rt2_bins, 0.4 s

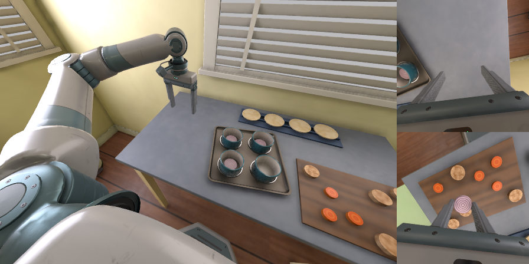R 472 -444 113, 0 0 -100, 47 88 0, 50. L 544 327 127, 0 0 -100, 0 100 0, 103. Base. Camera 126 35 502, 61 31 -73, 45 -89 0

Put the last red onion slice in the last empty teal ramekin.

0 126 204 123 128 128 128 155 128 128 128 128 128 128 51 128 128 128
